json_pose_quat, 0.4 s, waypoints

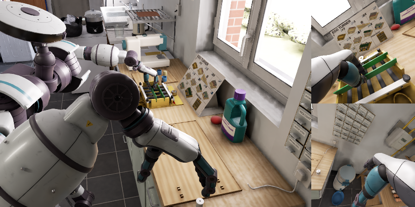R 622 -423 478, 0 0 -100, 100 0 0, 119, tips 21 -14 152, 30 130 154, 6 130 155. L 359 734 91, 8 -1 -100, -91 -41 -7, 0, tips 21 -49 153, 29 -67 155, 6 -68 154. Base. Camera 644 -823 922, -14 84 -52, 99 17 1
{"right": {"position": [0.622, -0.423, 0.478], "rotation": [0.001, -0.707, -0.707, 0.000], "gripper": 0.119, "thumb": [0.021, -0.014, 0.152], "index": [0.030, 0.130, 0.154], "middle": [0.006, 0.130, 0.155]}, "left": {"position": [0.359, 0.734, 0.091], "rotation": [0.016, -0.839, 0.543, -0.035], "gripper": 0.000, "thumb": [0.021, -0.049, 0.153], "index": [0.029, -0.067, 0.155], "middle": [0.006, -0.068, 0.154]}, "base": [0.000, 0.000, 0.000]}

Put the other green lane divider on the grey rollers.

{"right": {"thumb": [0.021, -0.013, 0.152]}, "left": {"position": [0.360, 0.734, 0.083], "thumb": [0.024, -0.068, 0.146], "index": [0.029, -0.056, 0.150], "middle": [0.006, -0.062, 0.151]}}
